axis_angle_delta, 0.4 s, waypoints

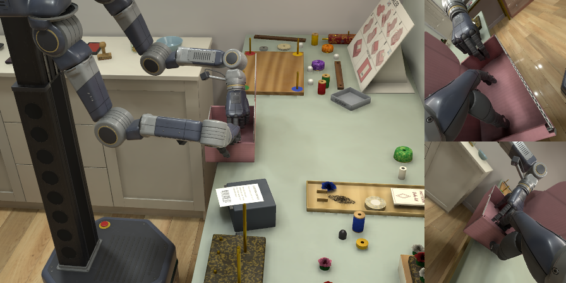R 503 -121 37, 15 28 -95, -6 96 27, 5, tips 13 37 122, 24 56 124, 6 57 123, -10 43 56, -22 42 51. L 505 28 16, 1 -1 -100, -13 99 -1, 90, tips 14 6 125, 23 -97 126, 5 -101 124, -10 -41 60, -22 -41 54. Base. Camera 702 -1519 978, -14 83 -54, 99 14 -4

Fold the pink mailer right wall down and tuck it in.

right position: -0.3 0.0 -2.6; rotation: -0.36 0.93 -0.05 1.8; gripper: 0.0; thumb: 0.3 0.8 -0.2; index: -0.1 -0.4 -0.1; middle: 0.0 -0.6 -0.1; ring: 0.0 0.0 0.1; little: 0.0 0.0 0.0
left position: -0.3 0.2 -1.0; rotation: 0.48 0.84 -0.24 1.1; gripper: 7.4; thumb: 0.0 -1.0 0.2; index: 0.0 0.3 0.1; middle: 0.1 0.8 0.1; ring: 0.0 -0.1 0.1; little: 0.0 0.0 0.0
base: 0.0 0.0 0.0
